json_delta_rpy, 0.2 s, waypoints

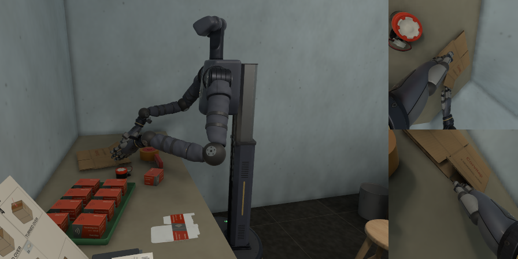R 516 -212 806, -12 -8 -99, 84 52 -14, 30, tips 55 104 74, 27 144 97, 4 153 102, -18 147 96, -40 124 84. L 537 103 952, 54 -81 23, -43 -3 90, 28, tips 55 -104 74, 26 -141 100, 4 -153 102, -17 -145 97, -39 -122 87. Base. Camera 254 1364 1320, -7 -97 -25, -100 7 1

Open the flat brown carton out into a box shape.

{"right": {"position": {"x": -6.9, "y": -3.4, "z": -11.5}, "rotation": {"roll": -1.8, "pitch": 3.8, "yaw": 0.0}, "grip": 0.15, "index": {"index_x": -0.4, "index_y": -0.8, "index_z": 0.2}, "middle": {"middle_x": 1.2, "middle_y": -22.1, "middle_z": 18.3}, "ring": {"ring_x": 0.1, "ring_y": -0.4, "ring_z": 0.5}, "little": {"little_x": 0.3, "little_y": 0.0, "little_z": -0.6}}, "left": {"position": {"x": 2.0, "y": -2.4, "z": -30.9}, "rotation": {"roll": -0.7, "pitch": -0.1, "yaw": 0.0}, "thumb": {"thumb_x": 0.1, "thumb_y": -0.3, "thumb_z": 0.7}, "index": {"index_x": 0.3, "index_y": -2.5, "index_z": -3.4}, "ring": {"ring_x": 0.1, "ring_y": 0.0, "ring_z": 0.0}, "little": {"little_x": -0.3, "little_y": -1.7, "little_z": -2.6}}, "base": {"forward": -0.1, "left": 0.0, "turn_left": 0.0}}
